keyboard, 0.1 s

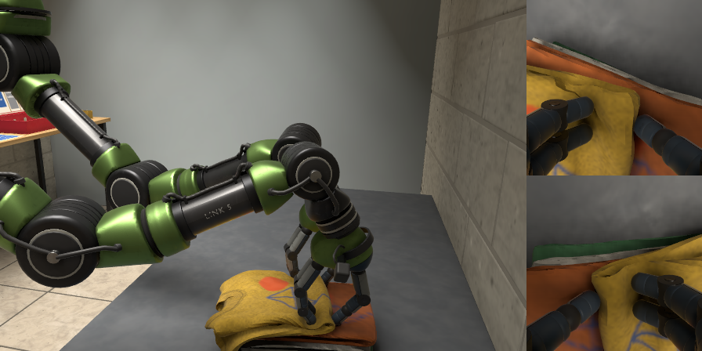R 100 384 608, -15 99 5, -99 -16 6, 24, tips 0 -20 144, 12 21 146, -12 21 145. L 93 383 729, -16 99 -5, 98 16 11, 30, tips 0 24 145, 12 -24 146, -12 -24 147. Base. Camera 1268, 0 26 97, 100 -1 0

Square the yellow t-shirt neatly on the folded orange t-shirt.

R> a1 x9 thumb 0 5 -2 index 0 -4 -1 middle 0 -4 -1 L> a1 x7 index 0 1 0 middle 0 1 0
